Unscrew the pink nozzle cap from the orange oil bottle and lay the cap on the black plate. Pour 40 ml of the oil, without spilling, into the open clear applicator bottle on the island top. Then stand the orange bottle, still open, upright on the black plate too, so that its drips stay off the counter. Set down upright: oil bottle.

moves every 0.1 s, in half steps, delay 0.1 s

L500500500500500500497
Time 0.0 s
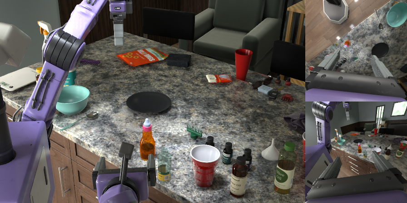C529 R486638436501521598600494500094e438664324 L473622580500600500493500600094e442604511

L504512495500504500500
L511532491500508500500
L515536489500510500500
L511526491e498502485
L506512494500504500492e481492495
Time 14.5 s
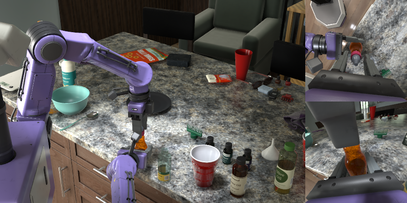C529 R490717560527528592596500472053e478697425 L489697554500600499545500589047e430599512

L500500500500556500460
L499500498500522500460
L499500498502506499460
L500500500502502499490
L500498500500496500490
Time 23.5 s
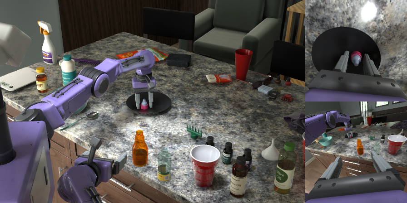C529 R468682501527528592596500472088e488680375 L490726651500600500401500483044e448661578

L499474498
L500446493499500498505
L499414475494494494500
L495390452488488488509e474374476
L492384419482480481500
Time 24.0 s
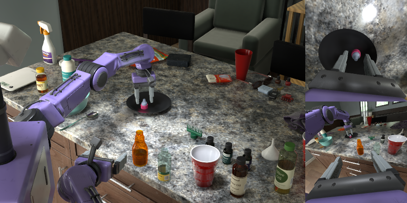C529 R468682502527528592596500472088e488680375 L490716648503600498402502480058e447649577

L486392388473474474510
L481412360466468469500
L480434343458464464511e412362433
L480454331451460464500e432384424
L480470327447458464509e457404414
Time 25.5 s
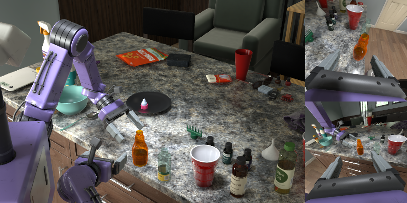C529 R468682501527528592596500472088e488680375 L481707563566554447437501423093e439608544

hold
L499502494498500501500
L499500498
hold
L508508493500500500494
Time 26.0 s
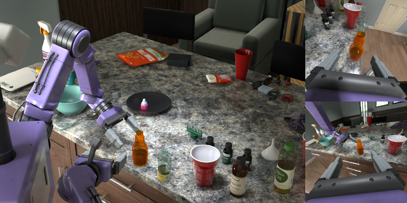C529 R468682501527528592596500472088e488680375 L481709560566553447437500422093e440609545

L528524477
L547540461500500500495
L553546455
R500500500 L549542457e533520501
L538534466
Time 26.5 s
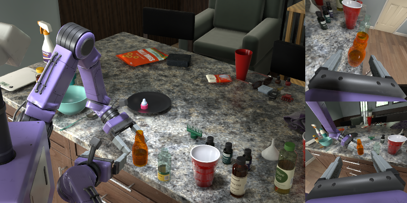C529 R468682501527528592596500472088e488680375 L489715554566553446437500422082e445611546

L527524475500500500497
L518516483
L510510490
hold
hold
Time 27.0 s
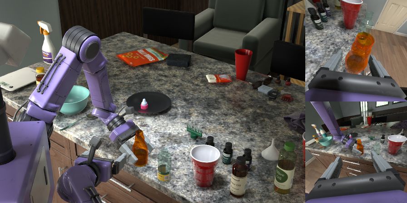C529 R468682501527528592596500472088e488680375 L492719550566553446437500422079e448613546

hold
L500500500500500500460
L500500500500500500460
L500500500500500500460
L500500500500500500490
L500494500500500500490
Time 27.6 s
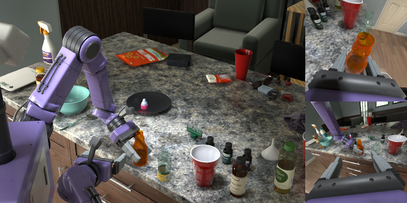C529 R468682501527528592596500472088e488680375 L493719550566553446437500422054e448613546

L500482500500500500490
L500464500
L499444498e475468461
L499440498
L499456498
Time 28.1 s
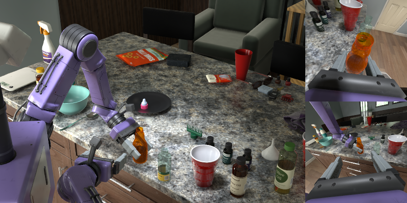C529 R468682501527528592596500472088e488680375 L493713550566553447437500422054e444609541

L500476500
hold
hold
hold
L504488500
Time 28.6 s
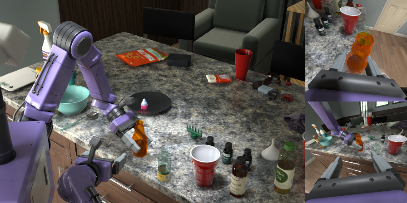C529 R468682501527528592596500472088e488680375 L493709550566553446437500422054e443608539

L511474503
L531452510500508500500
L550436515502516499500e492490482
L566438515510524494500e504496484
L574452512521528488500e517504485
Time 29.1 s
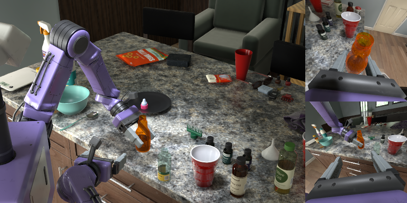C529 R468682501527528592596500472088e488680375 L498702552563553443433500426054e441606536

L573472511530528480500e525508488
L568486509536528474500
L561494506538524471500
L556498505538522471500
L553500499539520468500
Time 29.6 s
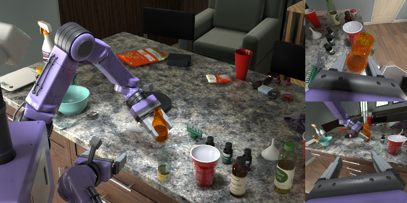C529 R468682501527528592596500472088e488680375 L511697554560556443423522441054e445607534

L551502496538520466500e523510480
L549504488537520464500e522508478
L547504482536518463500e521508476
L546506476536518463500
L544506468535516461500
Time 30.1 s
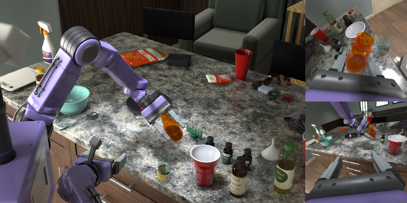C529 R468682501527528592596500472088e488680375 L522698552566555450426556464054e450609530

L540508458535514461500
L537510453533510462500
L529510455528506468500
L521508465519502477500e511504475
L512504477
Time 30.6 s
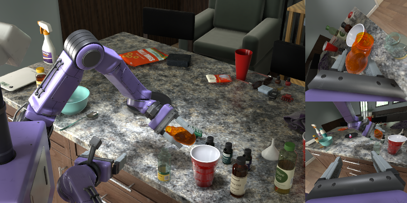C529 R468682501527528592596500472088e488680375 L529699545575549455440578484054e452610526

hold
hold
hold
hold
L497500499508502491500
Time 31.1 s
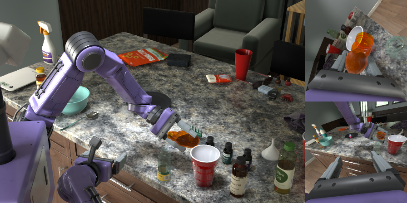C529 R468682501527528592596500472088e488680375 L531700542577547457444582487054e453610523

L495502499515502482500
L494502497523500473500
L494502497526500469500
L496496498528500465500
L499490498528500465500e504504500
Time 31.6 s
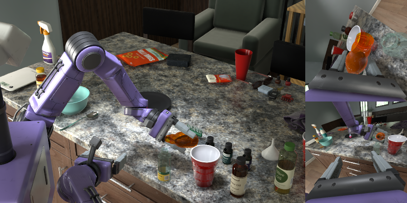C529 R468682501527528592596500472088e488680375 L530700541584540462456590498054e453610524

L501482502527500466500
L501480502524500470500
L501480502519500477500
L501484502513500483500
L501488502507500489500
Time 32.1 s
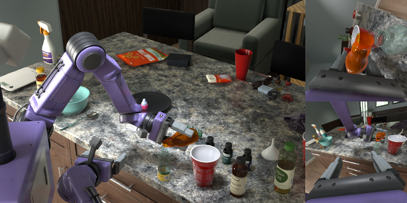C529 R468682501527528592596500472088e488680375 L530697542591527468476596514054e454611524

L501492502507500492500
L503494501
L503494501504500495500
hold
hold
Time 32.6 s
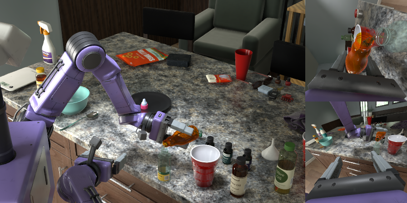C529 R468682501527528592596500472088e488680375 L531696542592524469481596518054e454611524

hold
L500498500502500499500
hold
hold
L499498498501500497500
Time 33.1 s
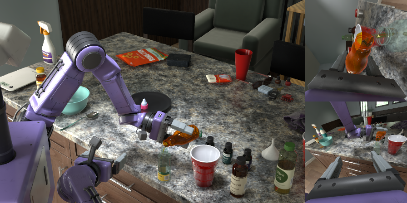C529 R468682501527528592596500472088e488680375 L531696542592524469482596519054e453611524

hold
hold
L498498501
L498498501502500499500
hold
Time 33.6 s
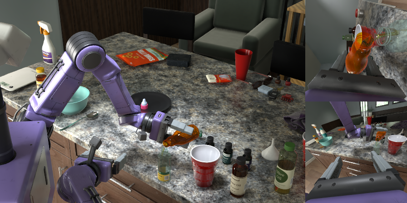C529 R468682501527528592596500472088e488680375 L531695542592523469483597519054e453611525

hold
L500498500
hold
L500496500501500497500
hold
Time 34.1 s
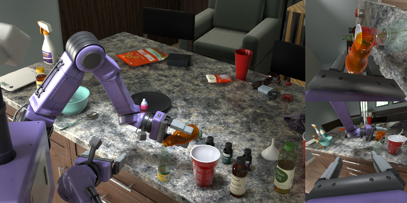C529 R468682501527528592596500472088e488680375 L531695542592523469483597520054e453611525

hold
L499498498
L499498498502500499500
hold
hold
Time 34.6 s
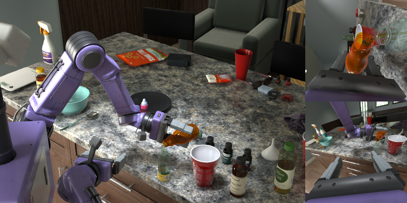C529 R468682501527528592596500472088e488680375 L531695542593522470484597521054e453611525

hold
L500498500
L500498500502500499500
hold
hold
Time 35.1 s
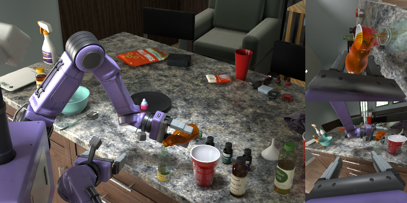C529 R468682501527528592596500472088e488680375 L531695542593521470485596521054e453611525

hold
L500498500501500497500
hold
hold
hold
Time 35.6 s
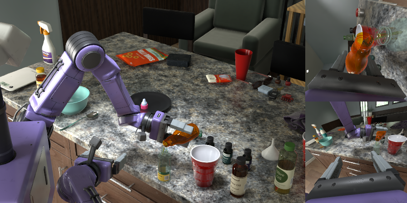C529 R468682501527528592596500472088e488680375 L531694542593521470486597522054e453611525

L499498498
L499498498502500499500
hold
L500498500
hold
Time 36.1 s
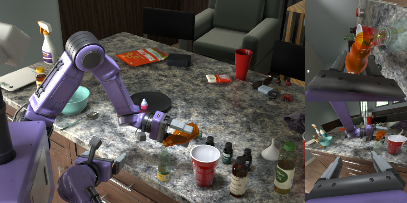C529 R468682501527528592596500472088e488680375 L531694542593520470486596523054e453611525

L500498500
L498498501501500497500
hold
L500498500
L500498500502500499500
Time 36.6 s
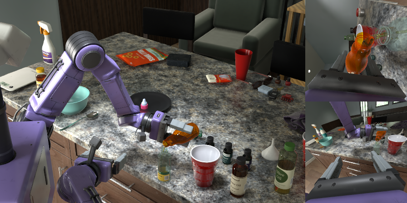C529 R468682501527528592596500472088e488680375 L531694542593519470487597523054e453611526

hold
hold
L499498498e491496512
Le489494518
L497508499493500508500
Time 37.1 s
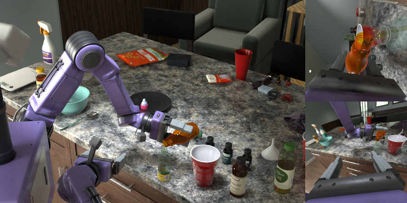C529 R468682501527528592596500472088e488680375 L531694542593519470488596524054e452610527

L496518498485500518500
L496526498477500527500
L496530498475500533500
L496530498473500534500
L496528498473500534500
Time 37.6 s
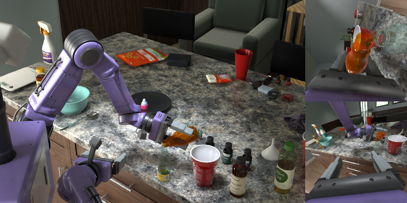C529 R468682501527528592596500472088e488680375 L530698541590529467473596512054e452610527

L494524497472500535500
L493522495472500535500e501500495
L491518492472500535500e505502485
L490518490473500534500e507504484
L492512493482500524500
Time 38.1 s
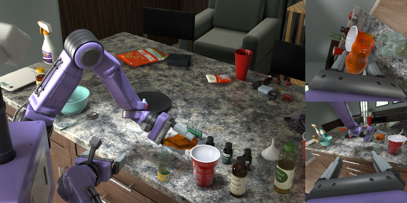C529 R468682501527528592596500472088e488680375 L529702541582541461453588495054e452610527

hold
hold
hold
hold
hold
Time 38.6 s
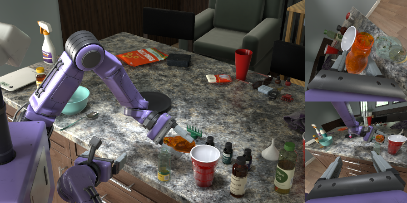C529 R468682501527528592596500472088e488680375 L528704540577547457444582488054e453611526

hold
L503494501507500492500
L505490504513500483500
L507486505520500475500
L508484507522500471500
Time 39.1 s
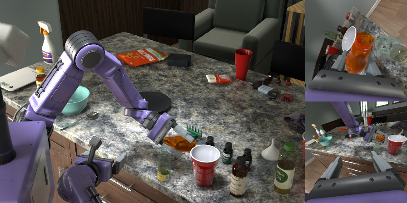C529 R468682501527528592596500472088e488680375 L529703540579545458447584491054e453610526

L508480507526498469500
L507478508527498466500e501500497
L505474504527500466500e502500496
L504474502527500466500
L503472501526500469500
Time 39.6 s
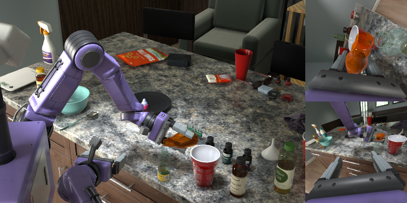C529 R468682501527528592596500472088e488680375 L530699541588532466469595508054e453610526

L500474500523500473500
L500480500516500479500
L500486500511500487500
L500492500505500493500
L500494500504500495500
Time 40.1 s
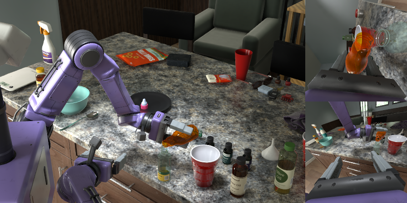C529 R468682501527528592596500472088e488680375 L530695541593522470484597521054e452610526

L500496500502500496500
L500496500502500496500
hold
hold
hold
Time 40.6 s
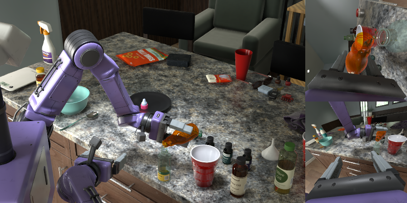C529 R468682501527528592596500472088e488680375 L530694541593520470486597522054e452610527

hold
hold
hold
hold
hold
